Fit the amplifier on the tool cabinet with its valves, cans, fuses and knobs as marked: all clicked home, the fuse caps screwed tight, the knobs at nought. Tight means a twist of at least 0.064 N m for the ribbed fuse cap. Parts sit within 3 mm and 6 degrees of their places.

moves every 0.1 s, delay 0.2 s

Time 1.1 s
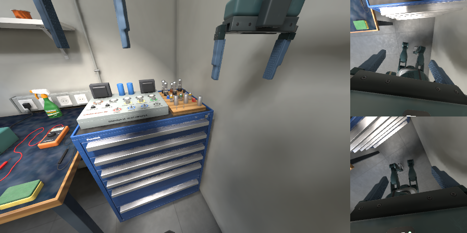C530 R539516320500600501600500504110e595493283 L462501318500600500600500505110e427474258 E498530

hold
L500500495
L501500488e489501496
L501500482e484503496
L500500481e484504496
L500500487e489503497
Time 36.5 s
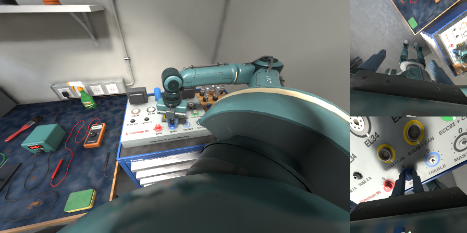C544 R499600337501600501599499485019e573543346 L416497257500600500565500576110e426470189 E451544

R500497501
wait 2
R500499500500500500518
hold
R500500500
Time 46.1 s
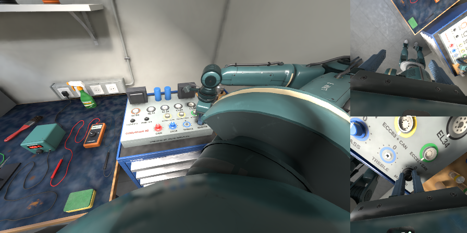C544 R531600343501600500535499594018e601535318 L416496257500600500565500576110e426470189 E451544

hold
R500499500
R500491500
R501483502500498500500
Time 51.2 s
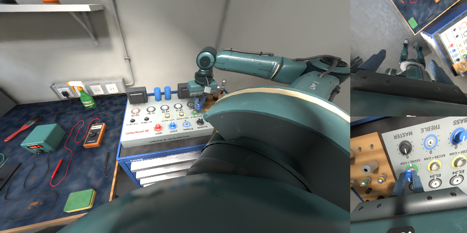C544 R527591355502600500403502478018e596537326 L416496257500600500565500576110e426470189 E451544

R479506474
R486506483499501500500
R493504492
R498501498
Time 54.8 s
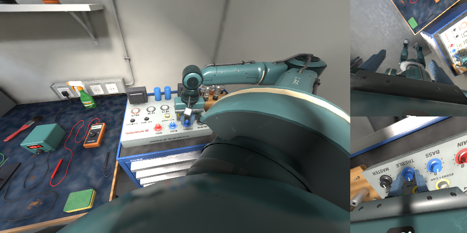C544 R515599340501600500400501491035e589538334 L416496257500600500565500576110e426470189 E451544

R502482500500502500500
R509482500500516500500
R515486500500532500500
R518491500499541500500e515501484
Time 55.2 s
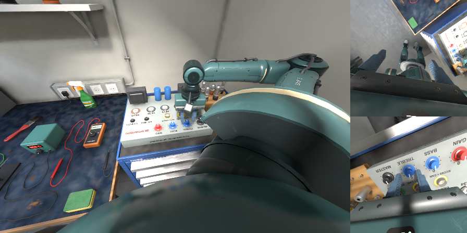C544 R516594340501600500400501495037e590538333 L416496257500600500565500576110e426470189 E451544

R520494501499544500484
R520497501500545500500
R521499500500545499500
R521499500500545500500
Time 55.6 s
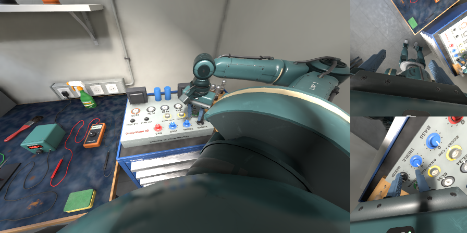C544 R523591340501600500412501547034e596537326 L416496257500600500565500576110e426470189 E451544

R521500501500545500500e513499478
R521501501500545500500
R521501501500544500500
R521502500499544500500
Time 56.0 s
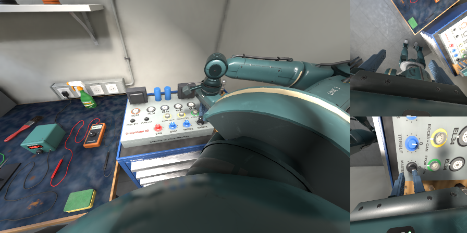C544 R533591341501600500469501595021e602536316 L416496257500600500565500576110e426470189 E451544

R521503500499545500500e510498477
R521504501500545499500e509501479
R521505501500545499500
R521507501500545500500
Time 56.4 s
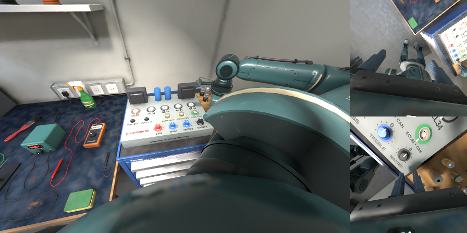C544 R541592341501600499527501596021e607534306 L416496257500600500565500576110e426470189 E451544

R521509501500545500500e505498480
R521512500500545500500e503499482
R520515500500542500500e503499483
R514518500500526500500
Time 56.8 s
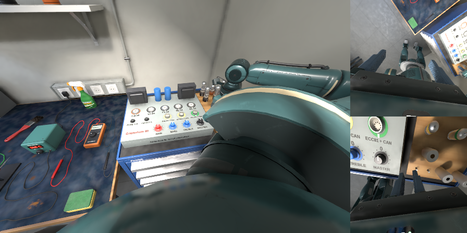C544 R551595341501600499587499550021e610533297 L415496257500600500565500576110e426470189 E451544

R508519500500510500500
R503512500
hold
hold
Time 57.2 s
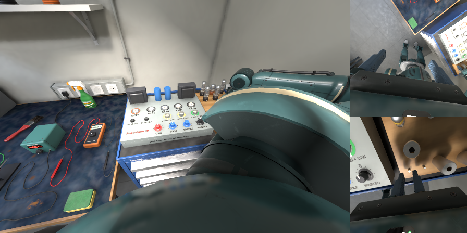C544 R556603341501600499598499519021e611533292 L416496257500600500565500576110e426470189 E451544

hold
R501506501
R501513502
R501514502
R500511500
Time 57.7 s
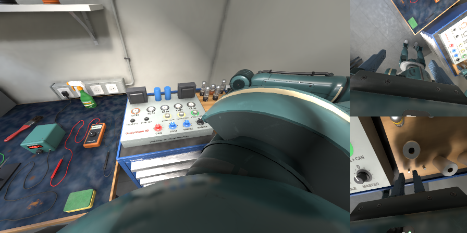C544 R556603341501600499598499520021e611532293 L416496257500600500565500576110e426470189 E451544

R500506500
hold
R500500500
R500500500500500500485
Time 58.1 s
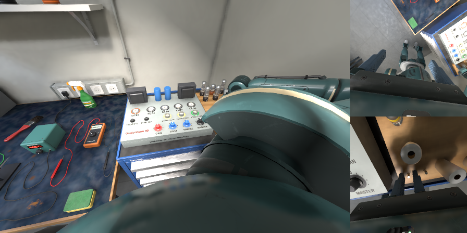C544 R557608341501600499598499520021e611532294 L416496257500600500565500576110e426470189 E451544

hold
hold
hold
hold
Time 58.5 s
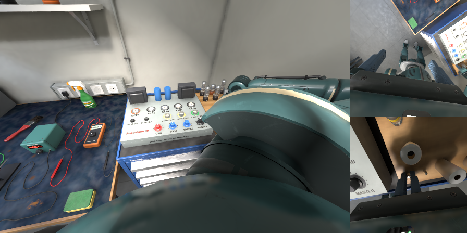C544 R557609341501600499598499520010e611532294 L416496257500600500565500576110e426470189 E451544

hold
R499491500e501502497
R499481500e501502495
R496473501e501500497
R489468502e498499507
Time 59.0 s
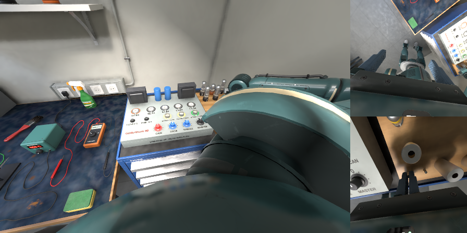C544 R557607341501600499598499520005e611533294 L416496257500600500565500576110e426470189 E451544

R474466506e495500524
R459468508e488502543
R449474509e481507556
R444480509
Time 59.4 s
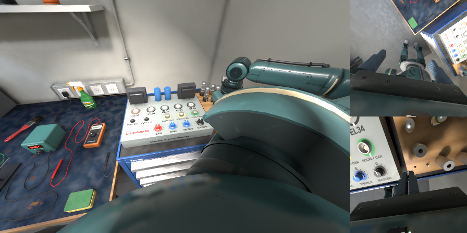C544 R549592343502600499598499520005e610533297 L416496257500600500565500576110e426470189 E451544

R441485508
R440490506
R439494505
R440497504
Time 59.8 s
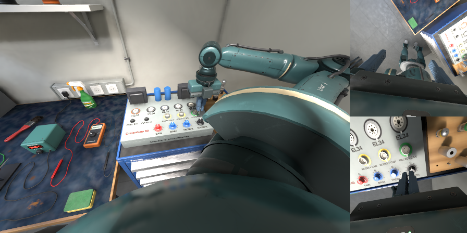C544 R528585347502600500598498520005e598536323 L416496257500600500565500576110e426470189 E451544

R440499502
R439501501
R438503500
R439505499e440505522
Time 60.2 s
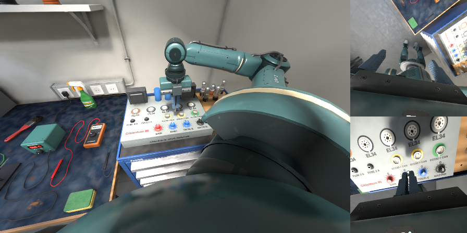C544 R498583348502600500598498519005e575540345 L416496257500600500565500576110e426470189 E451544

R440507498e441504515
R441508497
R446510495
R452512495
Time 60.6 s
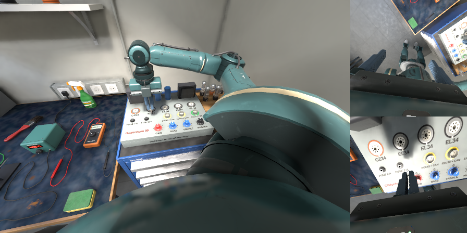C544 R472585348502600500598498519005e548543355 L416496257500600500565500576110e426471189 E451544

R465511496
R477509497
R489505498
hold
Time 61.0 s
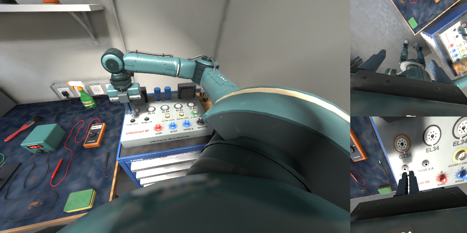C544 R455589345502600501598498519005e528546355 L416496257500600500565500576110e426470189 E451544

hold
hold
R500505501
R501509502
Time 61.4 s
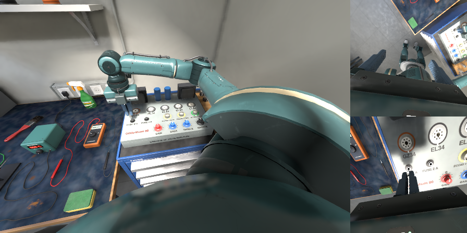C544 R452590345501600501598498520005e525546355 L416496257500600500565500576110e426470189 E451544

R501510502
R500509500
R500512500
R500514500
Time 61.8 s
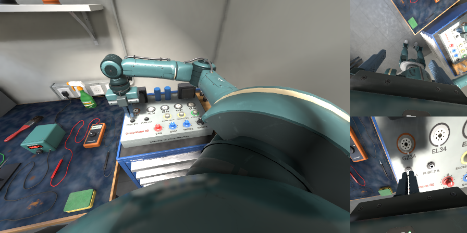C544 R452594345501600501598499520005e525548355 L416496257500600500565500576110e426470189 E451544

R500509500
hold
R500500500
hold
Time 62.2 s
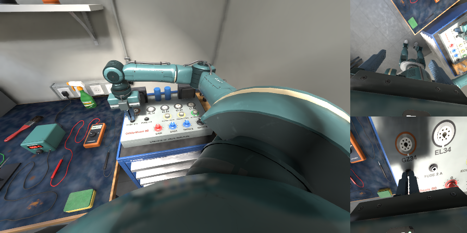C544 R452598345501600501598499520005e526550355 L416496257500600500565500576110e426470189 E451544

R500500500500500500516
hold
hold
hold
R500498500
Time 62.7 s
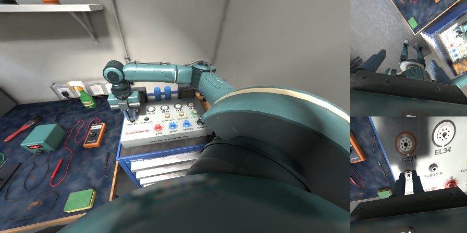C544 R452598345501600501598499520021e526550355 L416496257500600500565500576110e426470189 E451544

R502490500
R506482500
R519480500500504500500
R533482499500508500500e532488503
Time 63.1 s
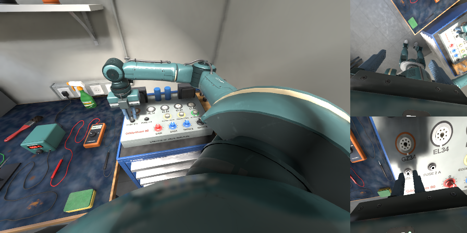C544 R453595345501600501598499520021e526549355 L416496257500600500565500576110e426470189 E451544

R548487500500512500500
R557492499500515499500
R561495499500516499500
R562498499500515500500
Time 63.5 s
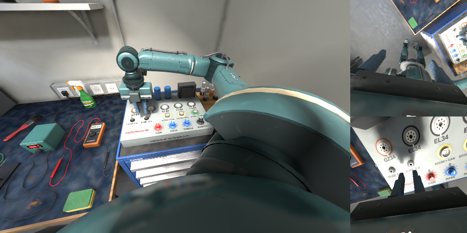C544 R469587345501600501600499506021e539544356 L416495257500600500565500576110e426470189 E451544

R562501499499515500500
R563502498499515499500
R562503499500515499500
R562503499500515500500
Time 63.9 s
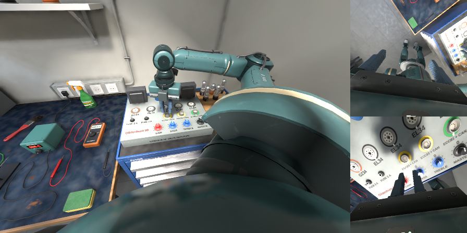C544 R496587345501600501598499483021e567542349 L416495257500600500565500576110e426470189 E451544

R561505499499515500500
R562506499499515499500
R561507499500515499500
R561508499500515500500
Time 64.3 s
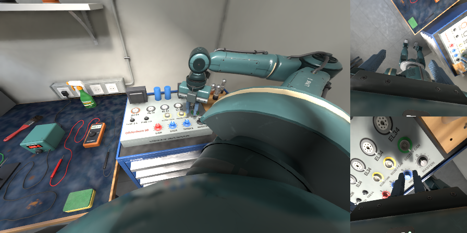C544 R523589345501600500592499461021e593536330 L416495257500600500565500576110e426470189 E451544

R561510499500514500500e525490439
R559512499500514499500e519495444
R554516499500513499500e512496453
R547519500500511499500e507497464
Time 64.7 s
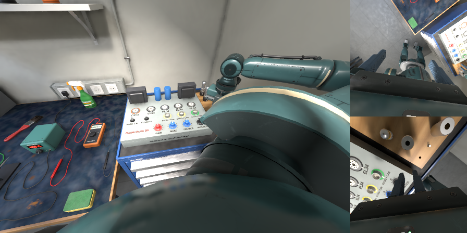C544 R546592344501600499583499444021e608530303 L416495257500600500565500576110e426470189 E451544

R532519500500507500500
R517516500
R507510500500500499500
hold
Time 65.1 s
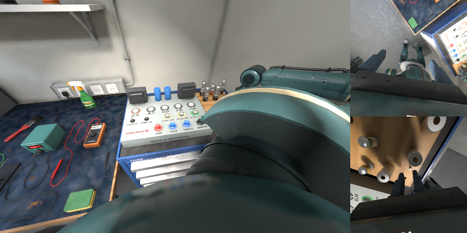C544 R565600344501600499573499431021e611529287 L416496257500600500565500576110e426470189 E451544

hold
hold
R499506500
R499513500
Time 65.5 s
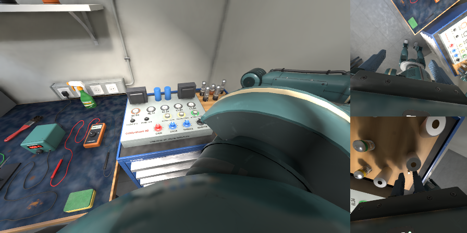C544 R567603344501600499573498431021e611529287 L416496257500600500565500576110e426470189 E451544

R500514500
R500511499
R500506499
R499502500
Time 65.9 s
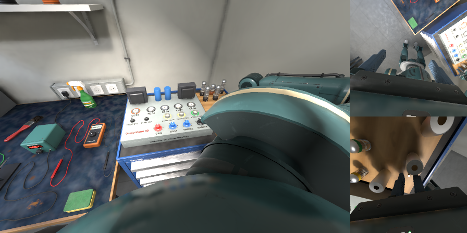C544 R567608343501600499573498431021e611530288 L416496257500600500565500576110e426470189 E451544

hold
R500500500500500500485
hold
hold
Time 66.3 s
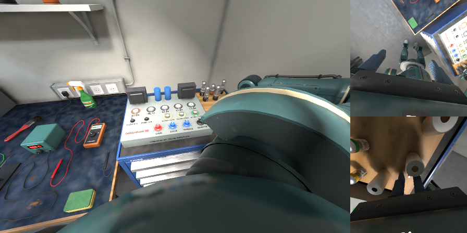C544 R567609343501600499573498431020e611530289 L416496257500600500565500576110e426470189 E451544

hold
hold
hold
R500491500e501502496
R500481500
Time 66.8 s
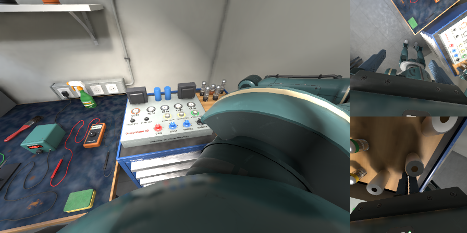C544 R567609343501600499573498431005e611530288 L416496257500600500565500576110e426470189 E451544

R500476500
R497476501
R487477503500499500500
R474479506
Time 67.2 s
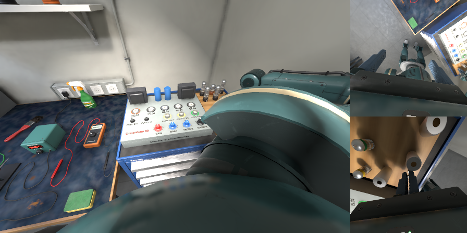C544 R567602343501600499573498431005e611529286 L416496257500600500565500576110e426470189 E451544

R460482509500498500500e494504536
R449483510500497500500e489508549
R443485510500497500500e483508557
R441488509500497500500e475509561
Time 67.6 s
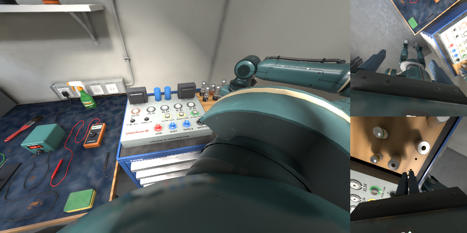C544 R556593346502600499574498433005e610529295 L416496257500600500565500576110e426470189 E451544

R440492507500497501500e470512559
R440494506500497501500
R440495505500497501500
R439497503500496500500
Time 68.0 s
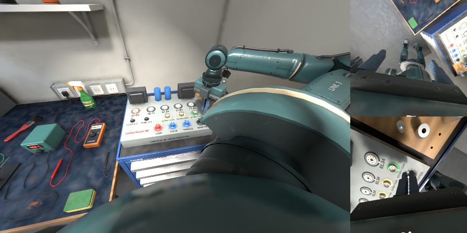C544 R531587350502600500577498436005e600533321 L416496257500600500565500576110e426470189 E451544

R439499501500496500500
R439501500500497501500
R439502499501497501500
R440504497501497500500
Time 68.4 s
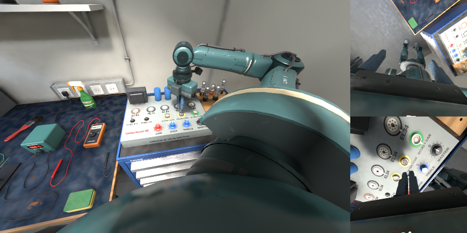C544 R508586351502600500580498440005e578540343 L416496257500600500565500576110e426470189 E451544

R444506495500497500500e444507518
R451508495500497501500e453504511
R463507496e465505506
R477507497 Le500497499
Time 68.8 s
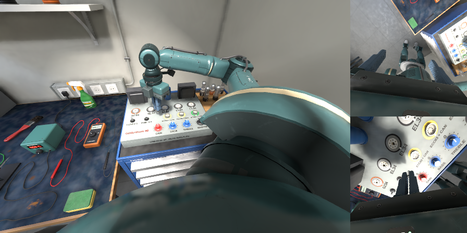C544 R482587350503600501582498443005e552545354 L416496257500600500565500576110e426471189 E451544

R489504498
hold
hold
hold
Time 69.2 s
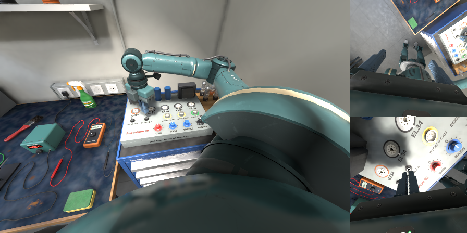C544 R468590348502600501583499444005e541546355 L416496257500600500565500576110e426470189 E451544

R500505500
R501509500
R501510500
R500509500
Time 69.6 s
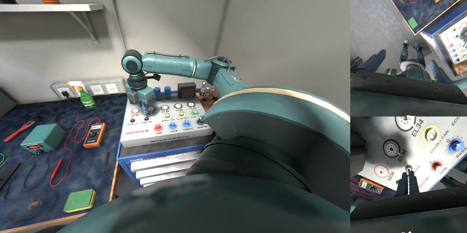C544 R468591348501600501583499445005e541547355 L416496257500600500565500576110e426470189 E451544

R500512500
R500514500
R500509500
hold
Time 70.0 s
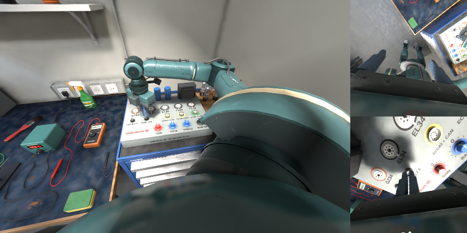C544 R468596348501600501583499445005e542548355 L416496257500600500565500576110e426470189 E451544

R500500500
hold
R500500500500500500516
hold
hold
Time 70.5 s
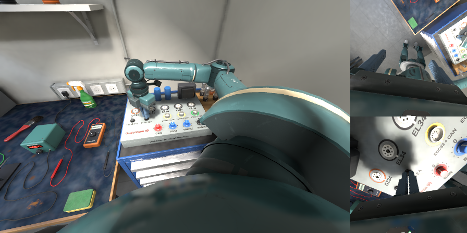C544 R468598348501600501583499445005e542549355 L416496257500600500565500576110e426470189 E451544

hold
R500499500
R502492501
R505485503500499500500
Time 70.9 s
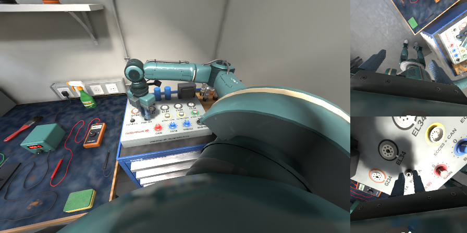C544 R468598348501600501583499445021e542549355 L416496257500600500565500576110e426470189 E451544

R515485509500495500500
R527489515500491500510
R539493521500487500500
R548497524500483499500
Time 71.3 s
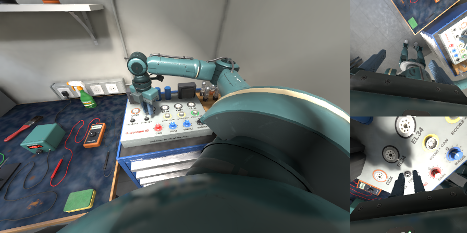C544 R471593350501600501585499447021e545547355 L416496257500600500565500576110e426470189 E451544

R552499525500482499500
R553499524500482500500
R554501523500482500500
R555502523500482500500
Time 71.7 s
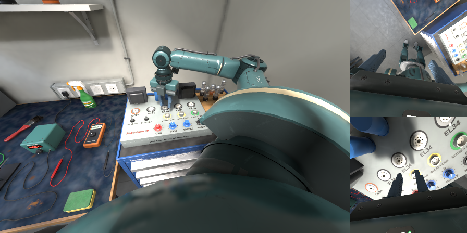C544 R490591360502600501595498468031e564544350 L416496257500600500565500576110e426470189 E451544

R556502522500482499500
R555503520500482499500
R556504520500482500500
R556504519500482500500
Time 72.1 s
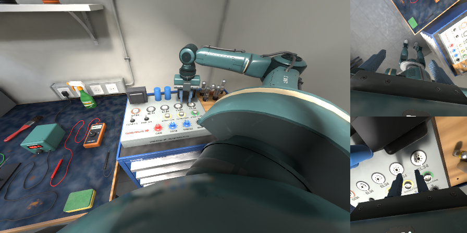C544 R514592370502600500600498495031e582539340 L416496257500600500565500576110e426470189 E451544

R556505517500482499500e521493477
R557506516500482499500
R556507516500482500500
R556508514500483500500
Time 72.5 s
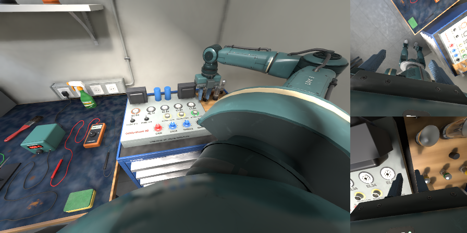C544 R542594379502600499597498525031e594534329 L416496257500600500565500576110e426470189 E451544

R552509512500484500500
R545509509500486499500
R533510506501491499500
R519510504
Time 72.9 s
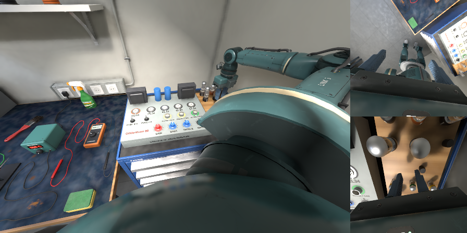C544 R565598385501600498588500548031e599532321 L416496257500600500565500576110e426470189 E451544

R509506502500499500500
hold
hold
hold
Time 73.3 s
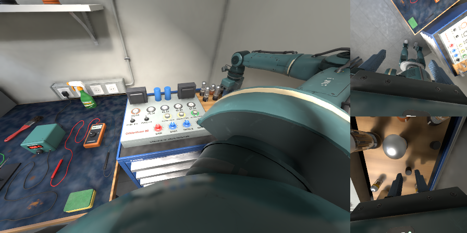C544 R573601387501600498585500553031e600531319 L416496257500600500565500576110e426470189 E451544

hold
R500508500
R500516499
R500519499
R500516500
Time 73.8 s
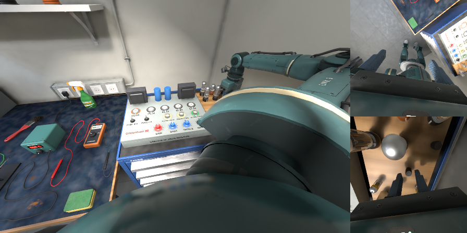C544 R572603387501600498585500553031e600531320 L416496257500600500565500576110e426470189 E451544

R500509500
hold
hold
R500500500500500500482
